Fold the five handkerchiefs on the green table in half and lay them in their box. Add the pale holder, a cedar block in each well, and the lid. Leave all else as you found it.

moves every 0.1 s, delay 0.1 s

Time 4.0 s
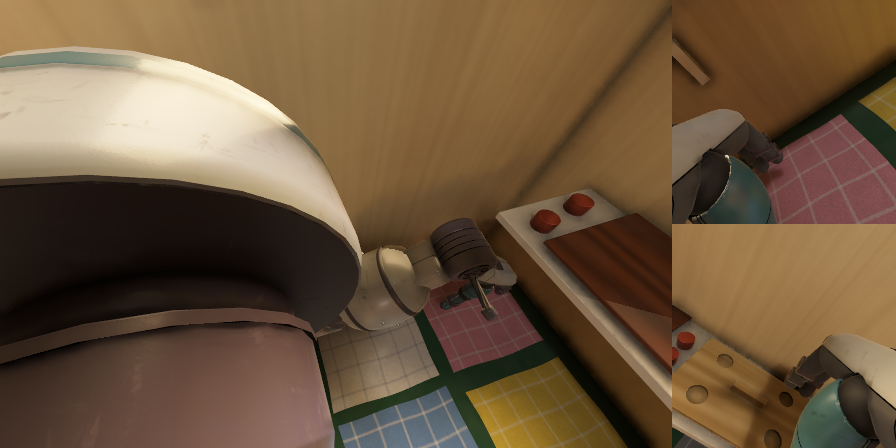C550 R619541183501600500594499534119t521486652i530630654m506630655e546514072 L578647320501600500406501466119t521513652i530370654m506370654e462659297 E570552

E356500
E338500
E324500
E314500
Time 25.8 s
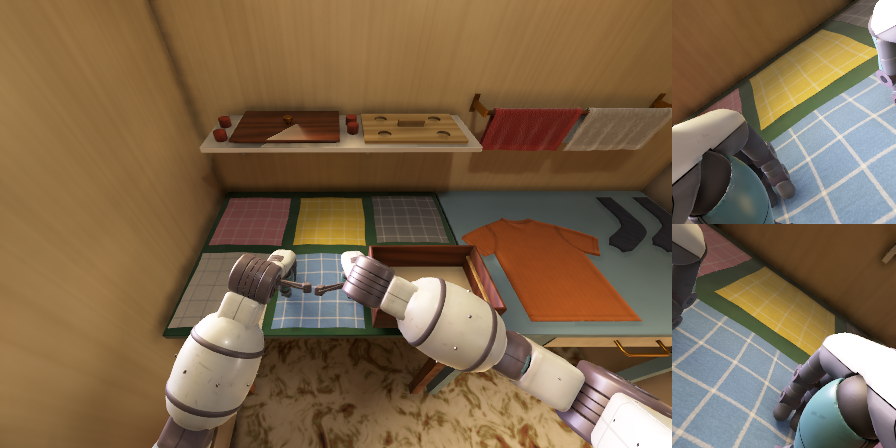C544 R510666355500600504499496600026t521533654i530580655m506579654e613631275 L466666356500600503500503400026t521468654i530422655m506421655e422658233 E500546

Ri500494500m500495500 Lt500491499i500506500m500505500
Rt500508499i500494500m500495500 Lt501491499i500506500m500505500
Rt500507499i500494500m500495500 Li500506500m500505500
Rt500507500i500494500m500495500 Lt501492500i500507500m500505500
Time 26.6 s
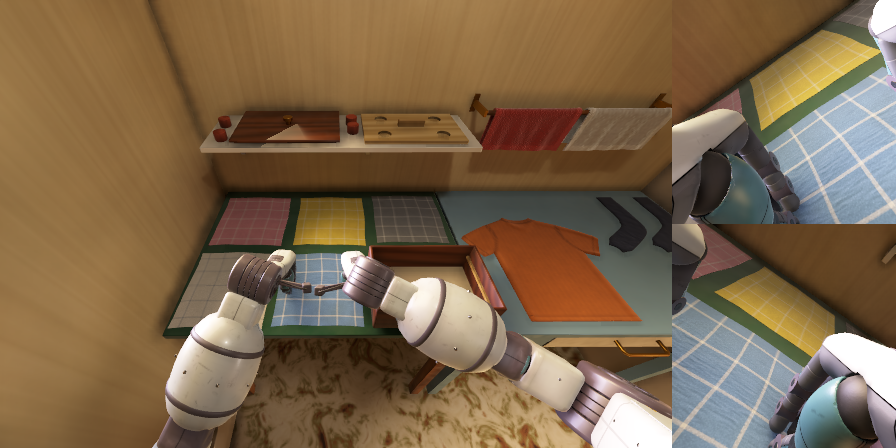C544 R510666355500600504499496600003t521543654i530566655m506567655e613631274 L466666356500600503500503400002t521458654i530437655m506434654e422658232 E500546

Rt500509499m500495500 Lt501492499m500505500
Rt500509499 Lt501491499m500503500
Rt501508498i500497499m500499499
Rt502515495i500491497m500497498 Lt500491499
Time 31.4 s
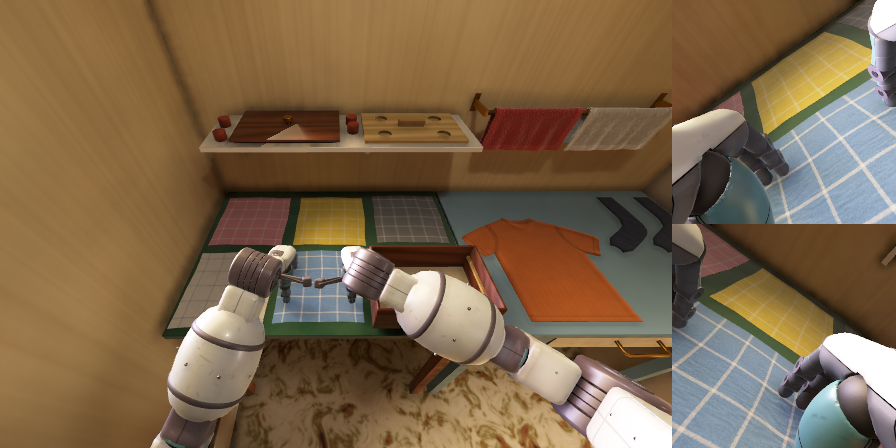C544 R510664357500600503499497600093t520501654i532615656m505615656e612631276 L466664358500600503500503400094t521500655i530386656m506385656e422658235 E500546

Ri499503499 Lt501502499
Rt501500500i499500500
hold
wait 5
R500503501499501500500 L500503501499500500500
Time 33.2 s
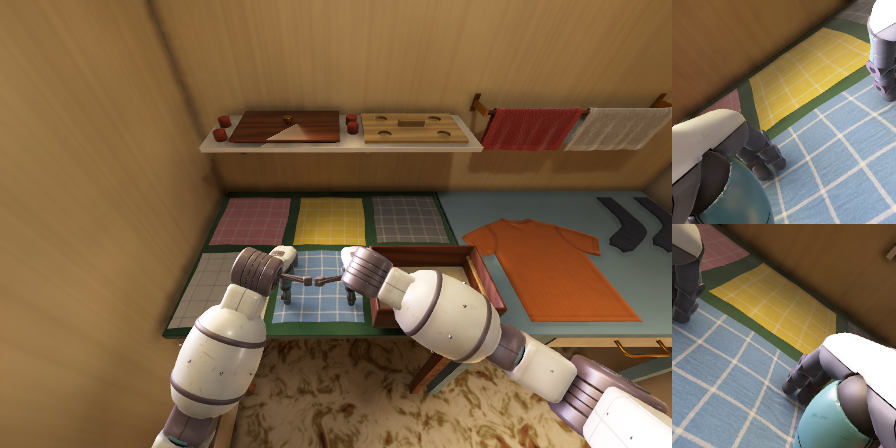C544 R510666359500600501500499600101t521497653i530619655m506619654e611631276 L466666359500600502500502400102t522503653i530381655m506382654e422658236 E500546

Rt500507500i500495500m500493500 Lt500493500i500505499m500507500
Rt500510500i500492500m500490500 Lt500489500i500508499m500511500
Rt500511500i500490499m500488500 Lt500488500i500510500m500512500
Rt500511500i500490499m500488500 Lt500487500i500510500m500512500
Rt500510500i500490500m500488500 Lt500487500i500511500m500505500
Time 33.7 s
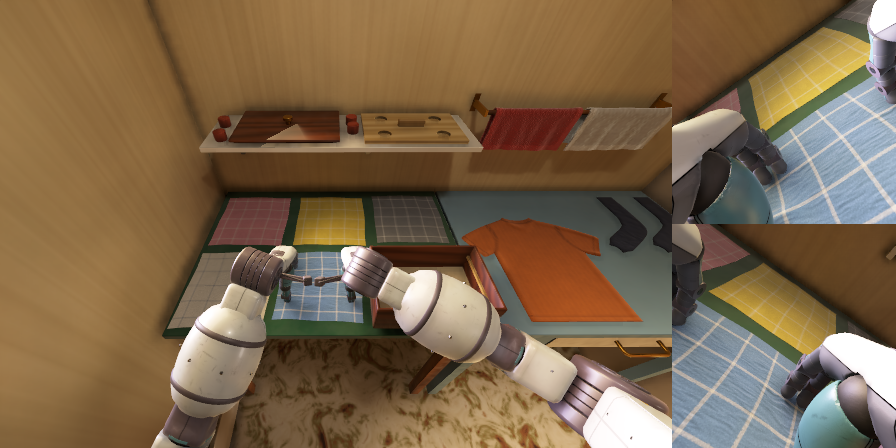C544 R510666359500600502500498600084t521506653i530611655m506611654e611631276 L466666359500600501500501400086t521496653i530389654m506391654e422658236 E500546

Rt500504500i500495500m500495500 L500502500t500494500i500506500m500505500
Rt500503500i500495500m500495500 Lt500495500i500505500m500505500
Rt500503500 Lt500495500
Rt500504500i500497500m500498500
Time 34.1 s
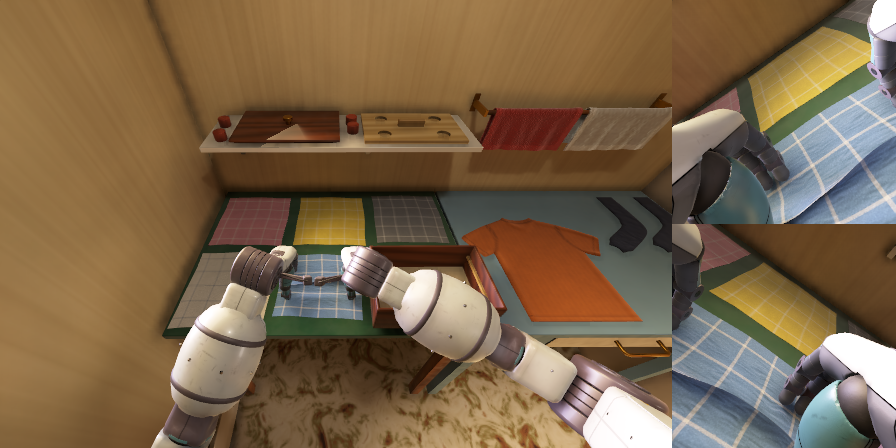C544 R511666359500600501500499600068t521513653i530602654m506602654e611631276 L466666359500600501500501400070t521489653i530399654m506398654e422658236 E500546

Rt501515499i500491500m500495500 Lt500494500i500503500m500501500
Rt502524497i500485499m500491499 Lt501484499i500510499m500504499
Rt501521497 Lt502475497i500516498m500508499
Rt500510499i500491499m500492499 Lt502479498i500512499
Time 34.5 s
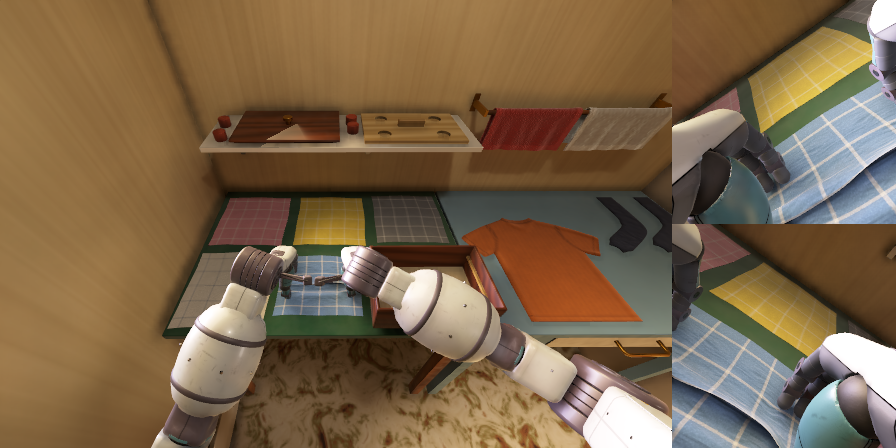C544 R511666359500600501500499600048t522526652i530593654m506596654e611631276 L466666359500600501500501400062t521485653i530404654m506401654e422658236 E500546

Rt499500501m500494500 Lt500507501i500492501m500498501
Rt499496501i500498500 Lt499519502i500486502m500494501
Rt500496501 Lt498522502m500493501
Rt500496501m500498501 Lt499517501m500497501
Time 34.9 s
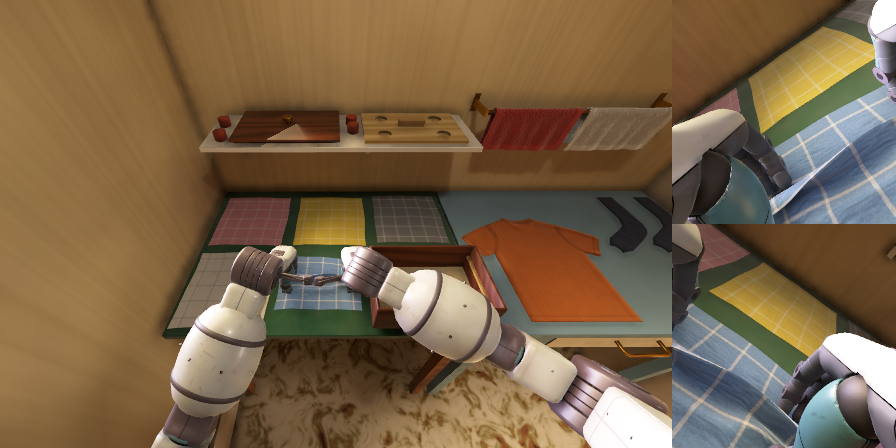C544 R511666359500600501500499600031t522535652i530585654m506588653e611631276 L466666359500600501500501400050t522475653i530405654m506403654e422658236 E500546

Rt500497501i500500501 Lt499512500i500498500
R500500500 L500500500m500501500
Rt500499500i500499500m500498500 Lt500504500
Ri500498500 Lt501497500
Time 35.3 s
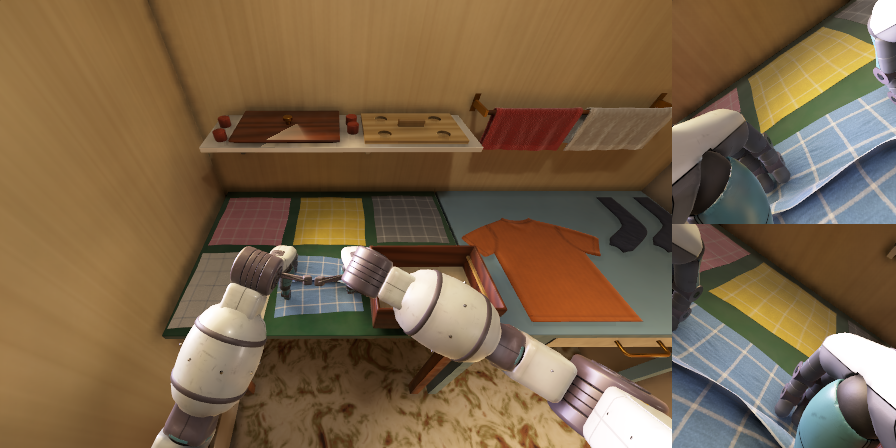C544 R511666359500600501500499600034t522531653i530585654m506586654e611631276 L466666359500600501500501400070t520491653i530401655m506400655e422658236 E500546

Rt500501500 Lt501492500
Rm500499500
R500501500i500499500 Li500501500
Lt500496500
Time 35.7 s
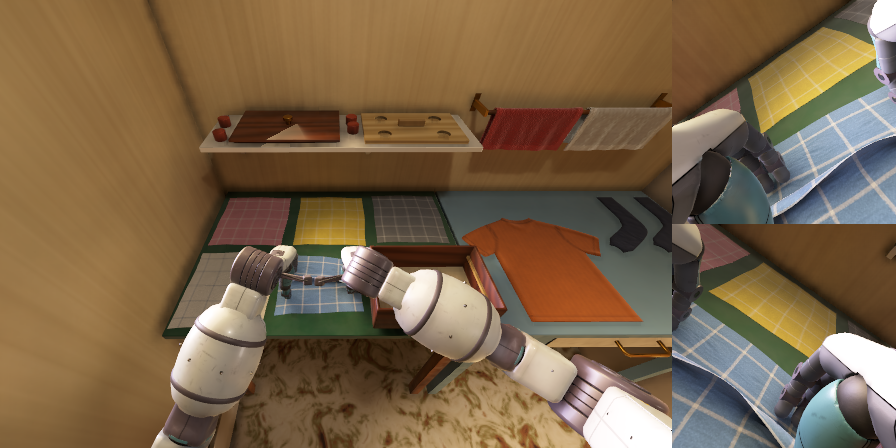C544 R511666359500600501500499600032t522531653i530584654m506585654e611631276 L466666359500600501500501400065t521486653i530400655m506401654e422658236 E500546

Rt500497500i500503500m500503500 Lt500498500
Rt500493500i500508500m500507500
Rt500490500i500513500m500510500
Rt500487500i500517500m500511500
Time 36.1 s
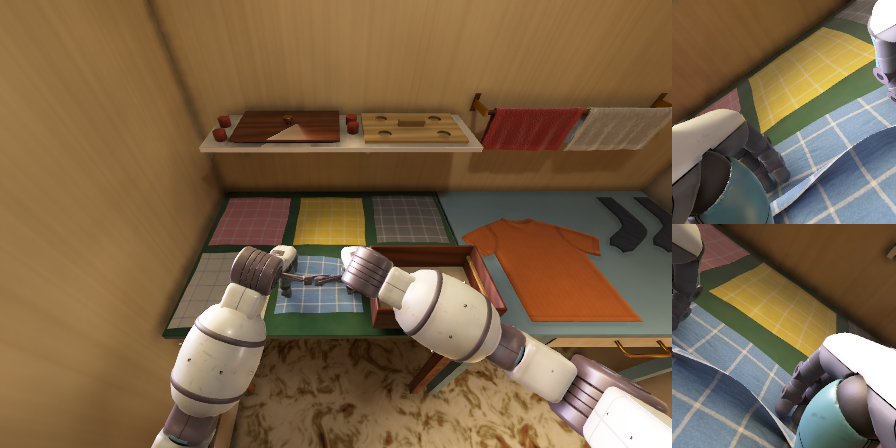C544 R511666359500600501500499600040t522528653i530588654m506589654e611631276 L466666359500600501500501400062t522484653i530401655m506401654e422658236 E500546

Ri500516499m500509500
Ri500512499m500507500
Ri500506500m500505501
Rt500499501i500496501m500504501
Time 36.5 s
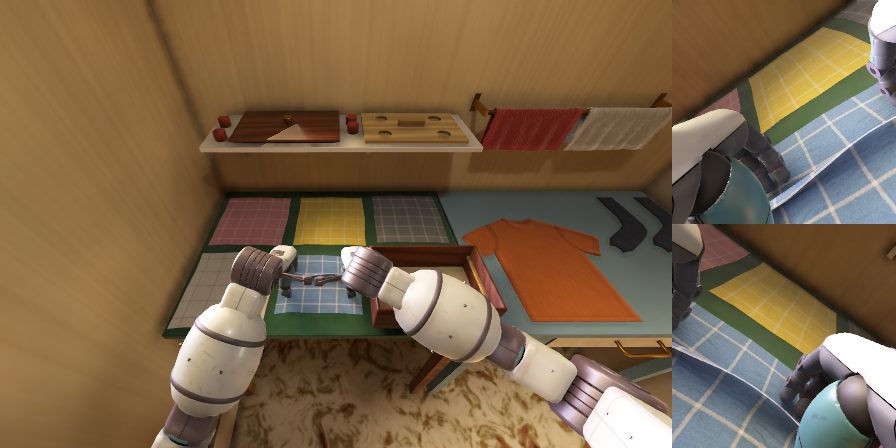C544 R511666359500600501500499600065t521517653i530606653m506599654e611631276 L466666359500600501500501400062t522483653i530401655m506401654e422658236 E500546

Ri500493501
hold
hold
hold
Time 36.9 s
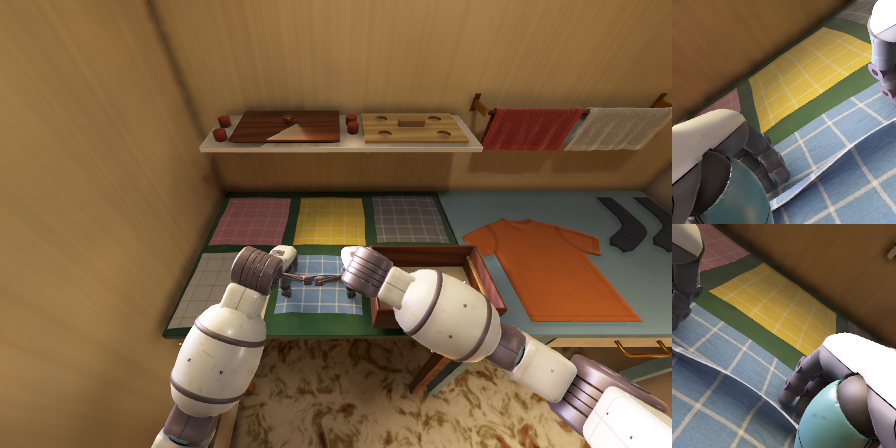C544 R511666359500600501500499600063t521516654i530600655m506600655e611631276 L466666359500600501500501400062t522483653i530401655m506401654e423658236 E500546

Ri500499500
R500500501 L500500501t500497500i500504500m500503500
R500499501t500500499m500501500 L500498502t500495500i500505500m500505500
R500498501 L500498502i500505500m500505500
Rm500499500 Lt500496500i500505500m500505500
Rm500498500 Lt500496500i500505500m500505500
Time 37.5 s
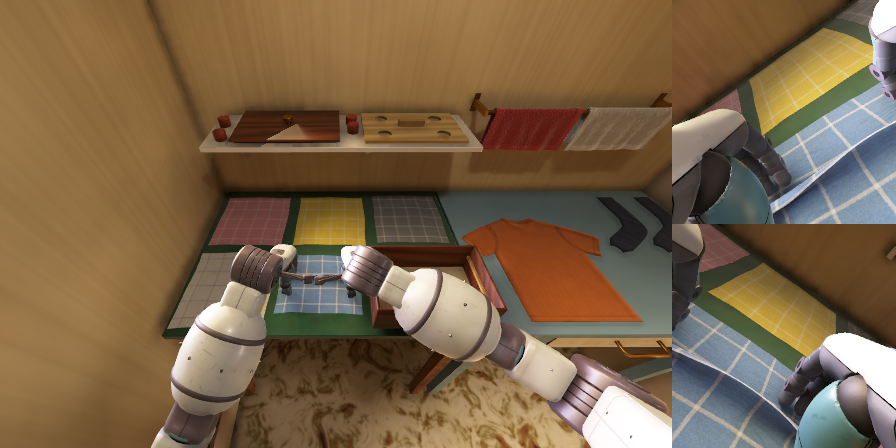C544 R511665359500600501500499600063t521517653i530599655m506601655e611631276 L466665359500600501500501400053t522479653i530406655m506406654e423658237 E500546

Rt500500501 Li500505500m500505500
Lt500496500i500505500m500505500
Lt500496500i500505500m500505500
Lt499496500i500505500m500505500
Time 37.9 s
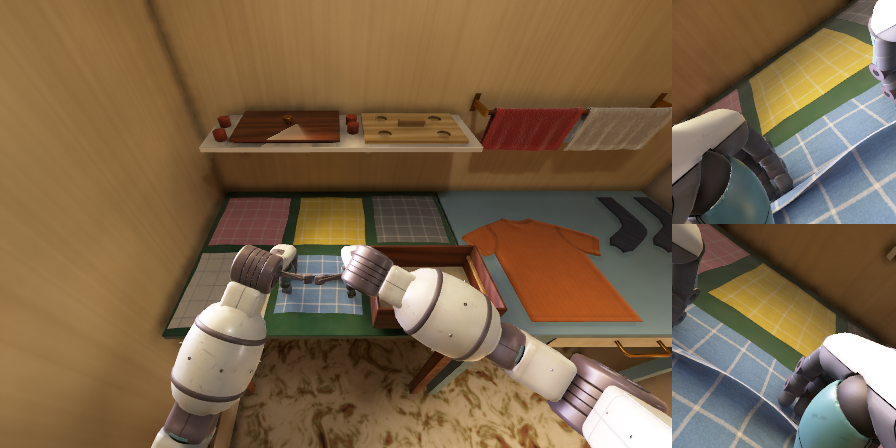C544 R511665359500600501500499600062t521516654i530599655m506599655e611631277 L466665359500600501500501400042t522475653i530412655m506412654e423658237 E500546

Lt499496500i500505500m500505500
Lt500496500i500505500m500505500
Lt500495500i500505500m500505500
Lt500495500i500506500m500505500
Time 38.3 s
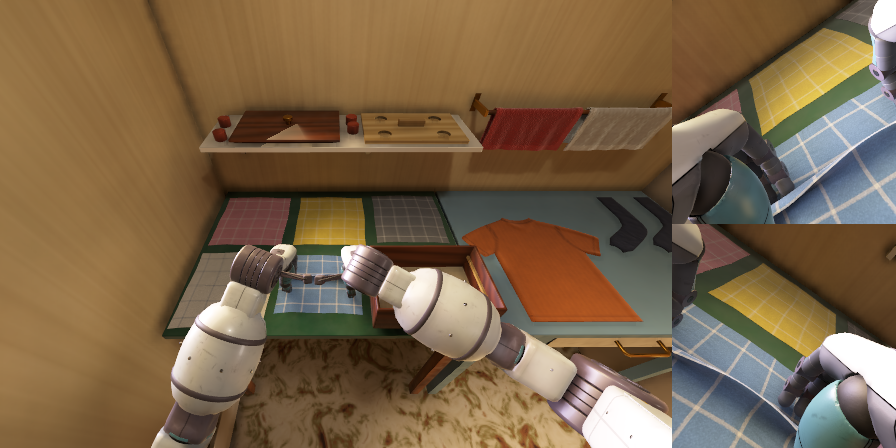C544 R511665359500600501500499600062t521517654i530599655m506599655e611631277 L466665359500600501500501400031t521470653i530419655m506418654e423658237 E500546

Lt500495500i500506500m500505500
Lt500495500i500506500m500505500
Lt500495500i500506500m500505500
Lt500495500i500506500m500505500
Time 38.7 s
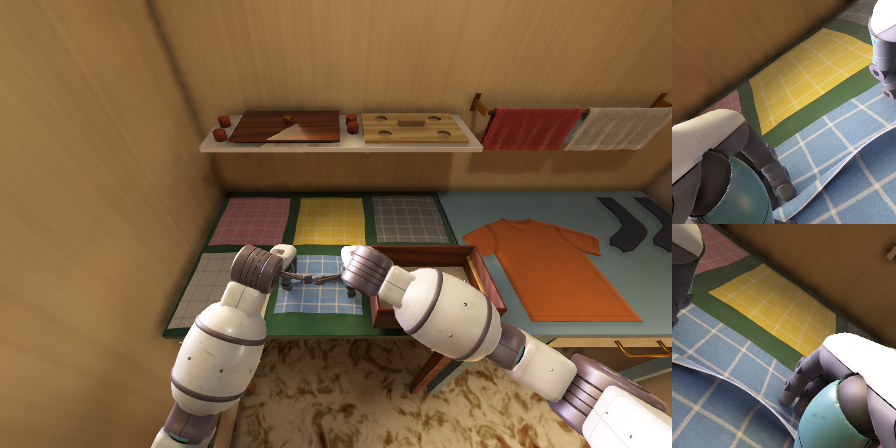C544 R511665359500600501500499600062t521517654i530599655m506599655e611631277 L466665359500600501500501400019t522465653i530426655m506424654e423658237 E500546

Lt500495500i500506500m500505500
Lt500495500i500506500m500505500
Lt500494500i500507500m500505500
Lt500493500i500508499m500505500
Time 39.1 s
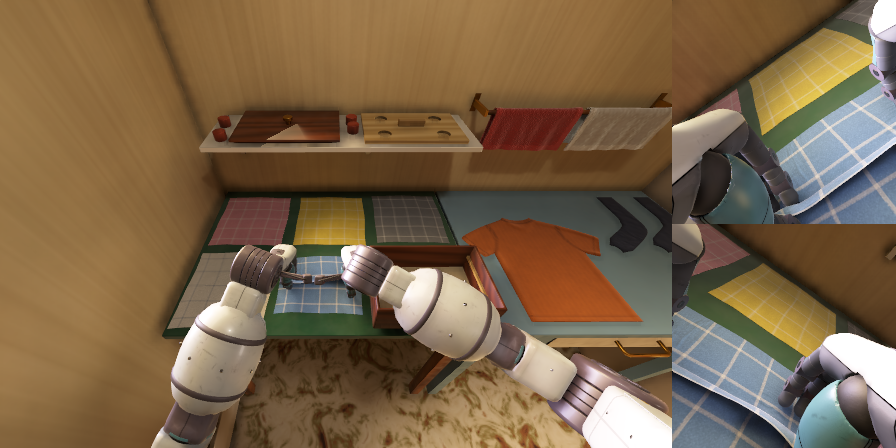C544 R511665359500600501500499600062t521517654i530599655m506599655e611631277 L466665359500600501500501400009t522460654i530431656m506431655e423658237 E500546

Lt500494500i500507499m500505500
Lt500494500m500505500
Lt500493499i500503499m500505500
Lt500492499
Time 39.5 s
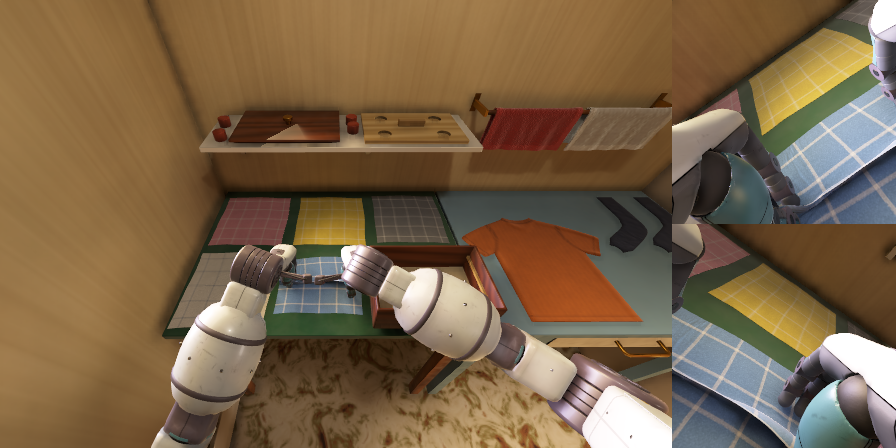C544 R511665359500600501500499600062t521517654i530599655m506599655e611631277 L466665359500600501500501400000t521454654i530436655m506437655e423658237 E500546

Lt500492498i499506498m500502499
Lt501481494i499514495m500505497
Lt503472489i498520492m501509495
Lt503470488i498522491m501510495
hold
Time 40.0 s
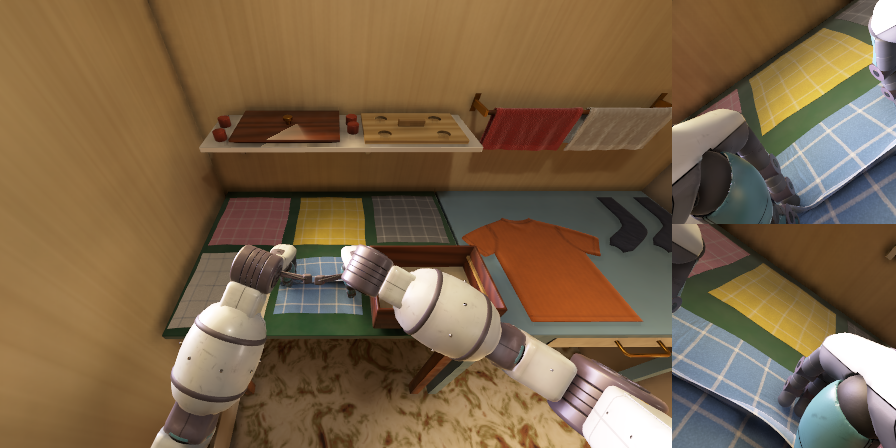C544 R511665359500600501500499600062t521517654i530599655m506599655e611631277 L466665359500600501500501400000t520453654i529436655m506439654e423658237 E500546

L500500500
hold
Li496519492
hold
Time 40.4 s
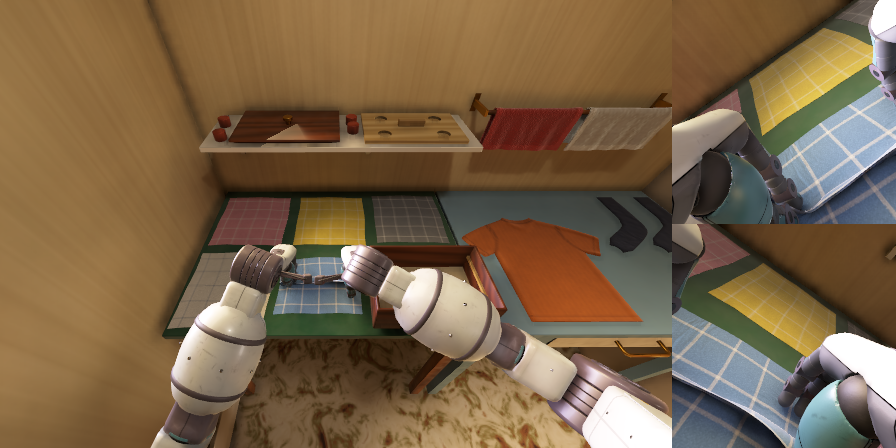C544 R511665359500600501500499600062t521517654i530599655m506599655e611631277 L466665359500600501500501400000t521453654i533438655m505439654e423658237 E500546

hold
hold
hold
hold
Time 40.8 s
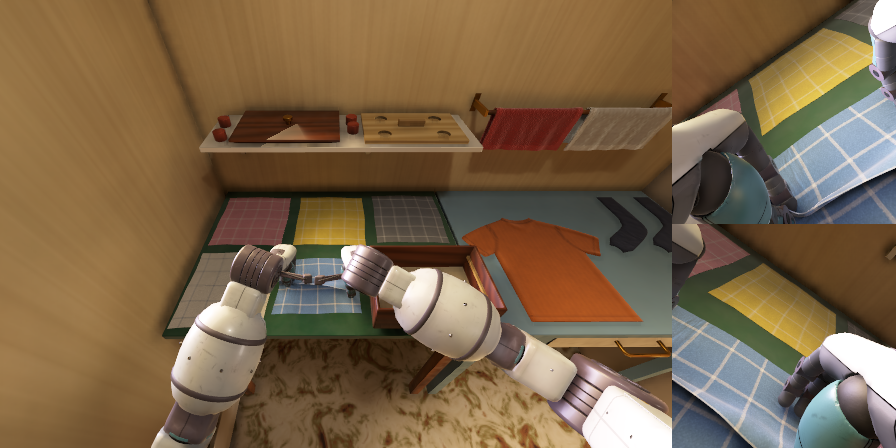C544 R511665359500600501500499600062t521517654i530599655m506599655e611631277 L466665359500600501500501400000t517453654i526437655m505439655e423658237 E500546

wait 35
Rt500497500i500503500m500503500
hold
hold
hold
hold
hold
Rt500503500i500497500m500497500
Rt500505500i500495500m500495500
Ri500495500m500495500
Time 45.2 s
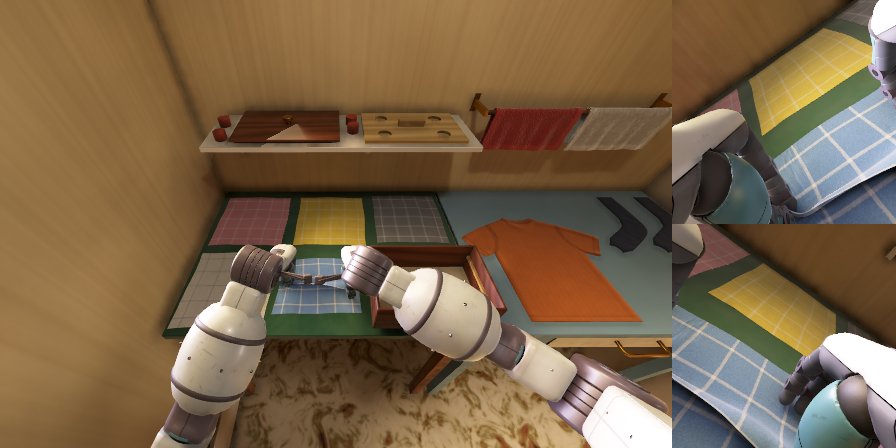C544 R511665359500600501500499600067t521514654i530602655m506602655e611631277 L466665359500600501500501400000t517453654i526437655m505439655e423658237 E500546

Rt500504500i500495500m500495500
Rt500504500i500495500m500495500
Ri500495500m500495500
Rt500504500i500495500m500495500
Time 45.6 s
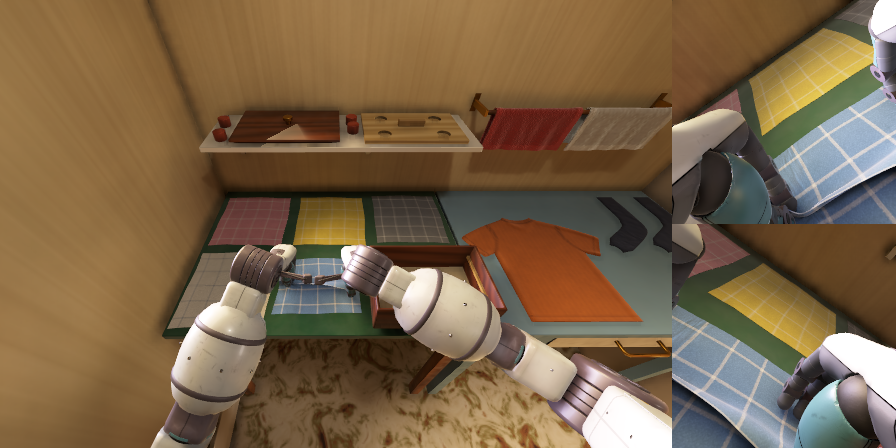C544 R511665359500600501500499600055t521520654i530595655m506595655e611631277 L466665359500600501500501400000t517453654i526437655m505439655e423658237 E500546

Rt500504500i500495500m500495500
Rt500505500i500495500m500495500
Rt500505500i500495500m500495500
Rt500505500i500495500m500495500
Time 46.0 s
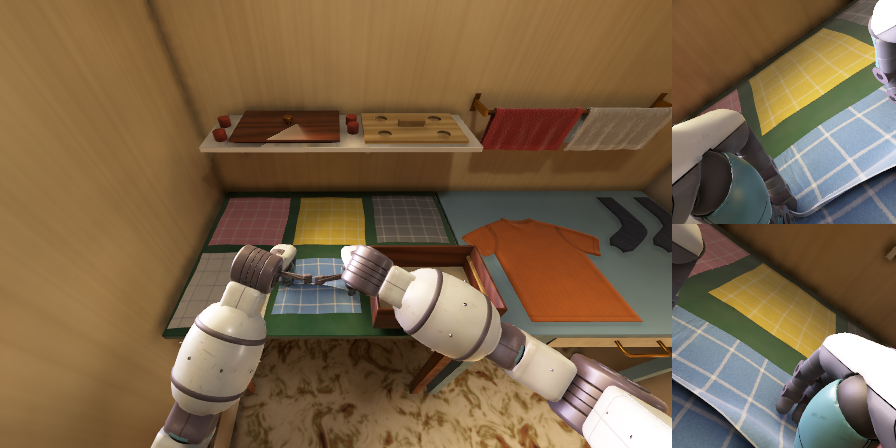C544 R511665359500600501500499600044t522524654i530589655m506589655e611631277 L466665359500600501500501400000t517453654i526437655m505439655e423658237 E500546

Rt500506500i500495500m500495500
Rt500506500i500495500m500495500
Rt500506500i500495500m500495500
Rt500506500i500495500m500495500
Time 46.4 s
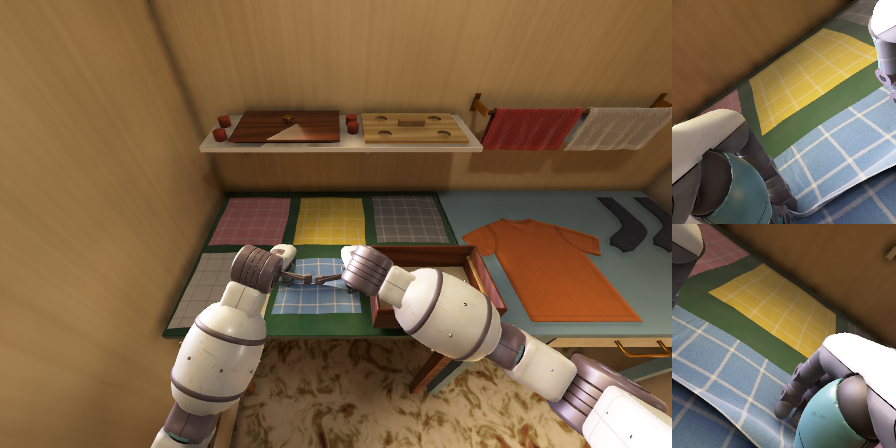C544 R511665359500600501500499600031t522531654i529582655m506583655e611631277 L466665359500600501500501400000t517453654i526437655m505439655e423658237 E500546

Rt500506500i500495500m500494500
Rt500506500i500495500m500494500
Rt499506500i500495500m500494500
Rt499506500i500494500m500494500
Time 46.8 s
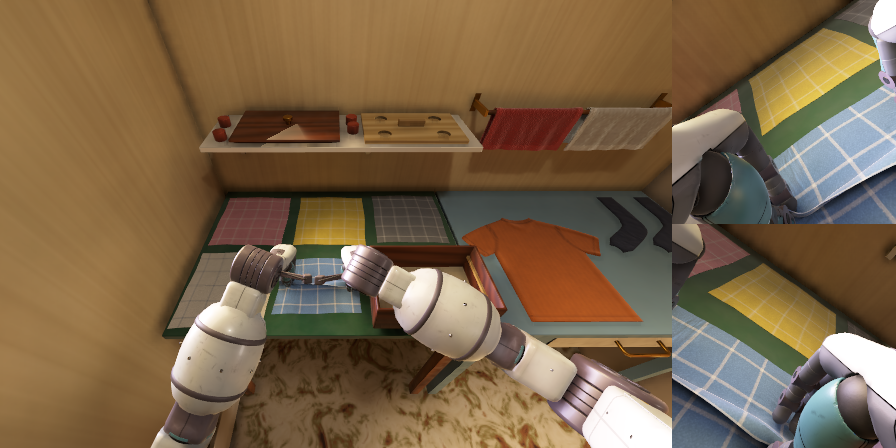C544 R511665359500600501500499600017t522538654i529576655m506576655e611631277 L466665359500600501500501400000t517453654i526437655m505439655e423658237 E500546

Rt500506500i500494500m500494500
Rt500507500i500494500m500494500
Rt500507500i500494500m500494500
Rt500507499i500494499m500494499
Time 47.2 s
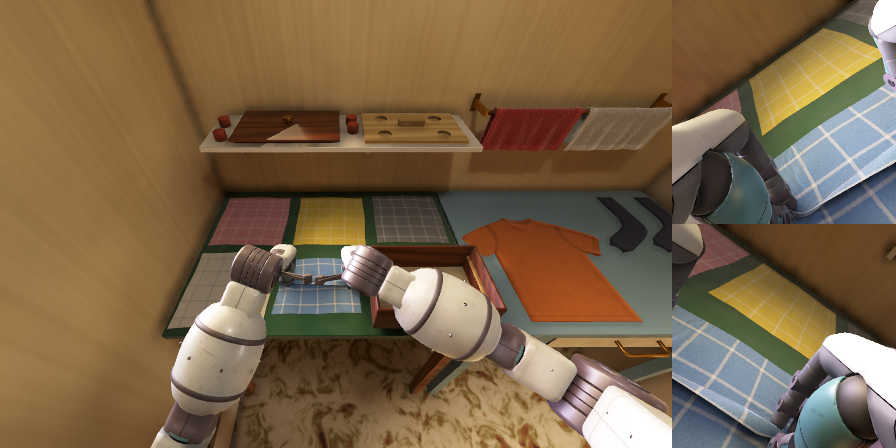C544 R511665359500600501500499600003t522545654i529569655m506568655e611631277 L466665359500600501500501400000t517453654i526437655m505439655e423658237 E500546

Rt500507499i500493499m500494499
Rt500507498i500496499m500497499
Rt501518494i500489496m500494497
R500501500t503528490i499483493m501491495
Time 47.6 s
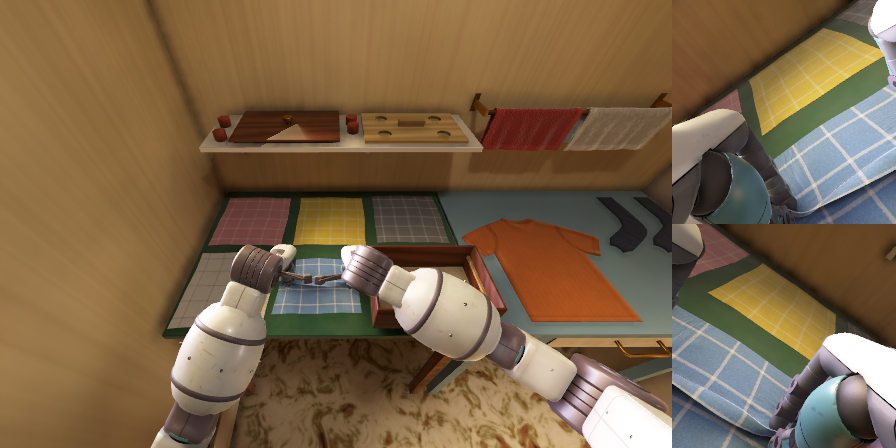C544 R511665359500600501500499600000t521546655i530567656m506565656e611631277 L466665359500600501500501400000t517453654i526437655m505439655e423658237 E500546

Rt503532487i499480491m501489494
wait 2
R500499500 L500498500
R500496500 L500495500
R500492500 L500491501
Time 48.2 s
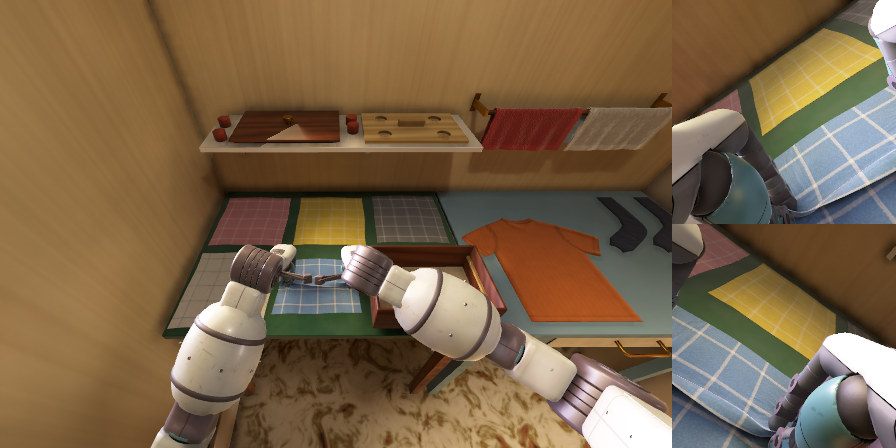C544 R511665359500600501500499600000t521547654i530566655m506566656e611631277 L466665359500600501500501400000t517453654i526437655m505438655e423658237 E500546

R500488500 L500489500
R500486500 L500487500
R500486500 L500486500
R500486500 L500485500
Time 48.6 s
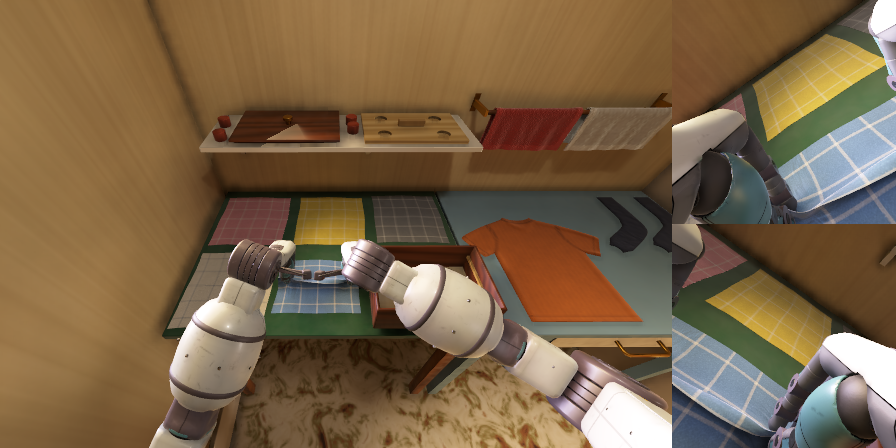C544 R511660359500600501500499600000t521547654i530566655m506566656e611630278 L466660359500600502500502400000t517453654i526437655m505438655e423658239 E500546

R500485501 L500486500
R500485501 L500485500
R500485500e500494508 L500485500
R500486500 L500486500
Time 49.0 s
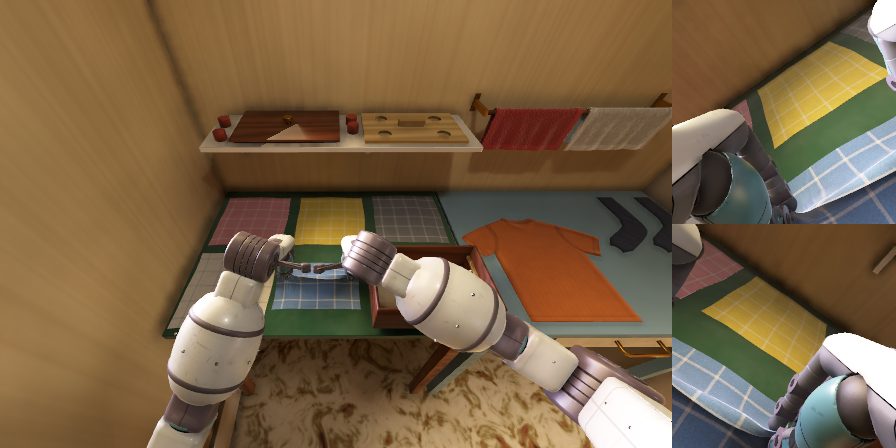C544 R511654359500600501500499600000t521547654i530566655m506566656e611629280 L466654359500600501500501400000t517453654i526437655m505438655e423657242 E500546

R500487500 L500487500
R500489500 L500489500
R500491500 L499491500
R500495500 L499495500499500501500
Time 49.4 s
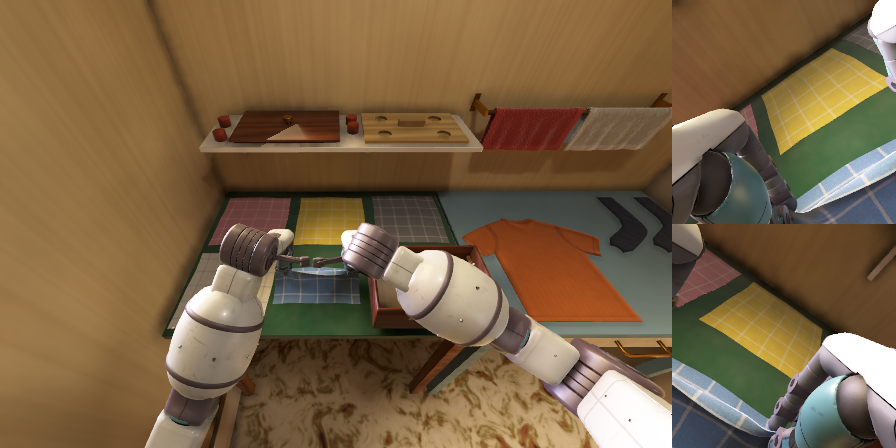C544 R511649359500600501500499600000t521547654i530566655m506566656e611628282 L466649359500600501500501400000t517453654i526437655m505438655e424657245 E500546

hold
hold
L500501500
hold
hold
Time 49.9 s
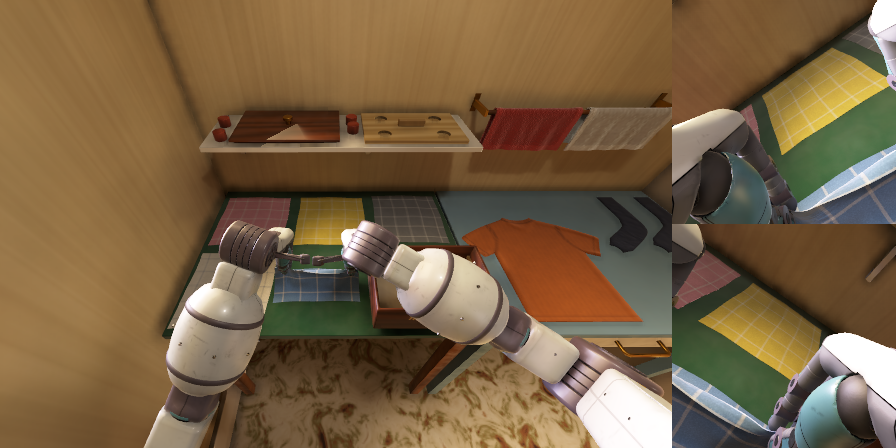C544 R511649359500600501500499600000t522547654i530566655m506565655e611627283 L466648359500600501500501400000t517453654i526437655m505438655e424656246 E500546

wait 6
R500496500 L500496500
R500491500 L500491500501500500500
R500484501501500500500 L500485500
R501481500 L500481500501500500500
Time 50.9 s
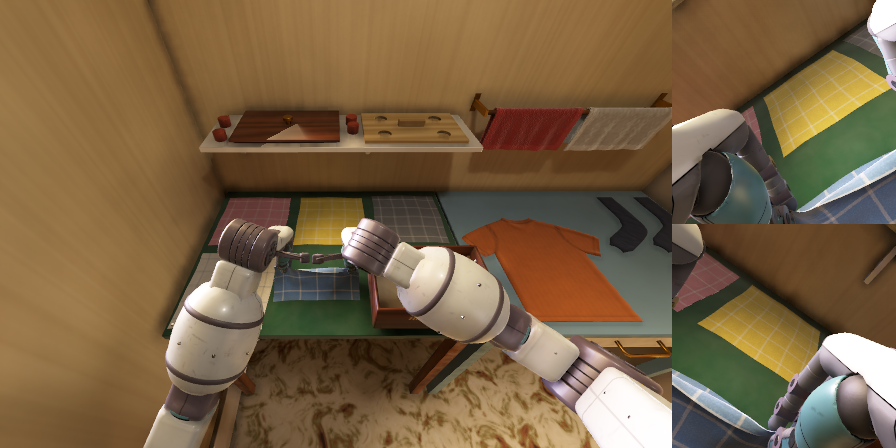C544 R510646359500600501500499600000t522547654i530566655m506565655e610627283 L466646359500600501500501400000t517453654i526437655m505438655e424656247 E500546

R501478500501500500500 L499477500501500500500
R501477500501500500500e500492510 L499476500501500500500
R501476501 L499476500501500500500
R501476501501500499500 L500476500501500500500
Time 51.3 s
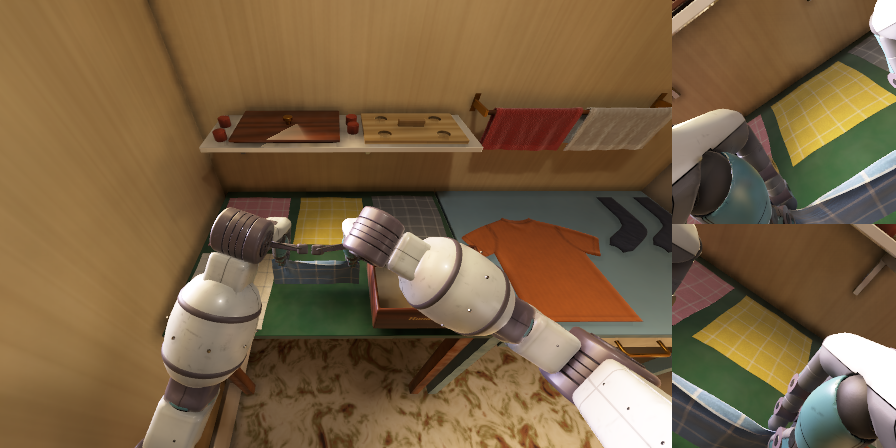C544 R511637359500600503500497600000t522547654i530566655m506565655e610625286 L466637359500600503500503400000t517453654i526437655m505438655e424655252 E500546

R500478500 L499478500501500500500
R500479500501500500500 L499480500
R501483500501500500500 L499483500
R501488500 L500487500
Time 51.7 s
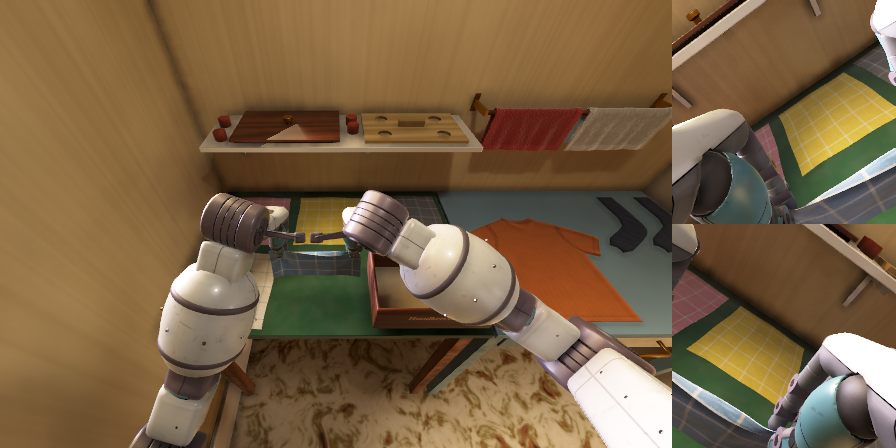C544 R511628359500600504500496600000t522547654i530566655m506565655e609622290 L465628359500600504500504400000t517453654i526437655m505438655e425654257 E500546

R501494500 L500493500500500500500
hold
R500500500
hold
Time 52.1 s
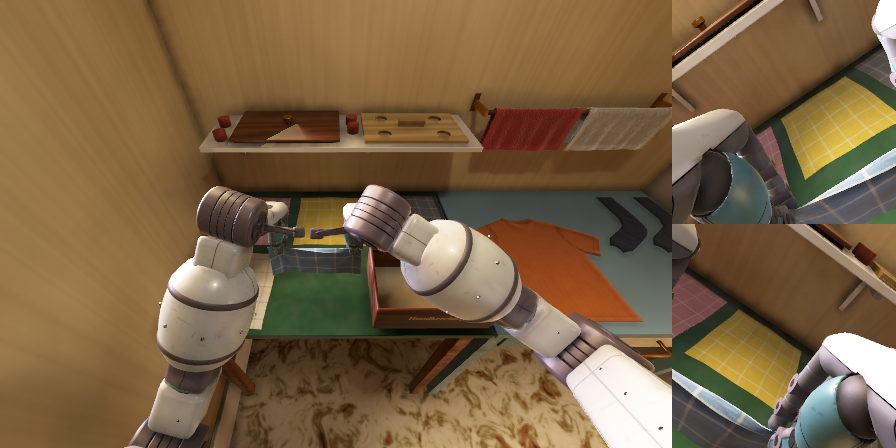C544 R511626359500600505500495600000t522547654i530566655m506565655e609622291 L465626359500600505500505400000t517453654i526437655m505438655e425653260 E500546

hold
hold
hold
hold
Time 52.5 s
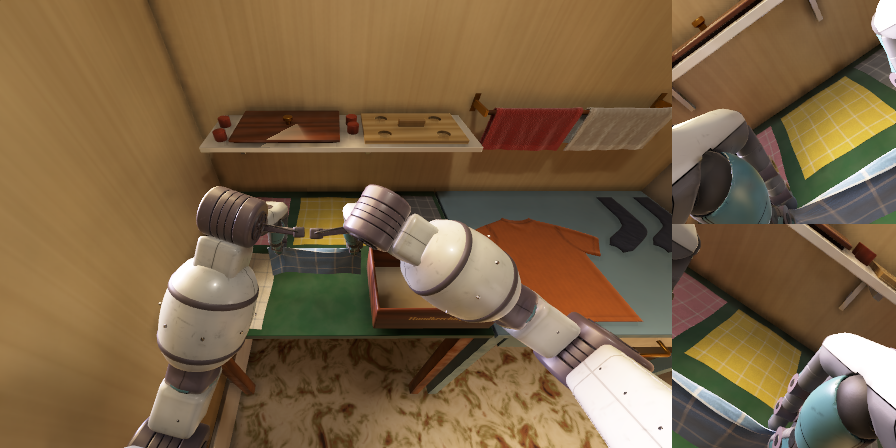C544 R511626359500600505500495600000t522547654i530566655m506565655e609622291 L465626359500600505500505400000t517453654i526437655m505438655e425653260 E500546

hold
hold
hold
R501492499501500500500 L501493499501500500500e487495506
